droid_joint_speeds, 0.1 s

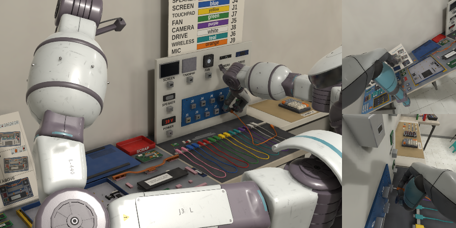R joints 114 36 -88 41 57 -73 121, 1028 -541 68, 44 14 -89, -15 -96 -23, 0, tips 23 45 132, 27 70 136, 9 56 78. L joints 130 77 -55 110 86 -98 30, 608 461 483, 0 0 -100, -100 0 0, 119, tips 21 14 152, 30 -130 154, 6 -130 154. Torso joints 375. Base. Camera -397 959 887, 72 -58 -38, -63 -78 1

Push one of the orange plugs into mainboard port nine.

[0.00, 0.06, 0.00, 0.11, -0.01, -0.02, 0.04, 1.00, 0.000, 0.000, 0.000, 0.000, 0.000, 0.000, 0.000, 0.000, 0.000, 0.00, 0.00, 0.00, 0.00, 0.00, 0.00, 0.00, 0.00, 0.000, 0.000, 0.000, 0.000, 0.000, 0.000, 0.000, 0.000, 0.000, 0.000, 0.000, 0.000, 0.00]
